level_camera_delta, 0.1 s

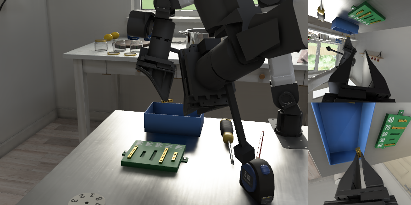R 30 283 895, -22 91 -34, 11 -32 -94, 8. L 69 214 592, -29 49 82, -95 -3 -32, 24. Camera 375, 0 32 95, 100 0 0

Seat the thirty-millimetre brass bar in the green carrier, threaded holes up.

R500498500491541485492 L500500500500500500499
